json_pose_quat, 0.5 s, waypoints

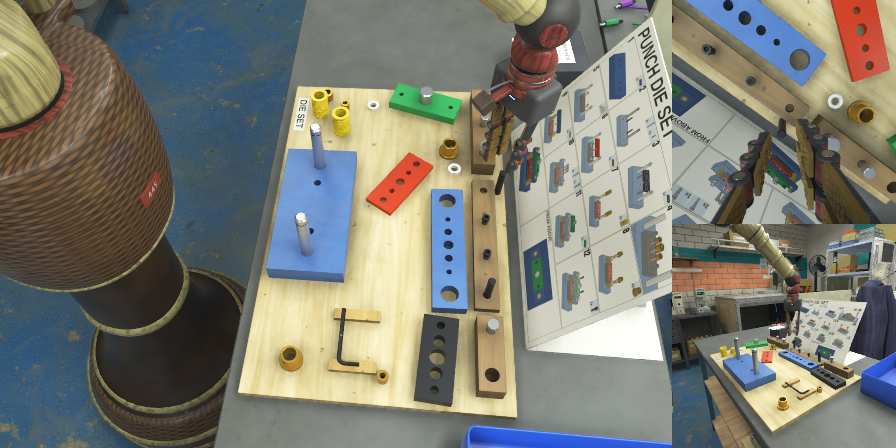R 767 210 985, -1 -1 -100, -76 65 1, 27. Base. Camera 713 -472 1774, -19 51 -84, 96 28 -5
{"arm": {"position": [0.767, 0.210, 0.985], "rotation": [0.007, 0.419, -0.908, 0.000], "gripper": 0.027}, "base": [0.000, 0.000, 0.000]}

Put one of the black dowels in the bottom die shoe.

{"arm": {"position": [0.773, 0.212, 0.970], "rotation": [0.001, 0.425, -0.905, 0.002]}}
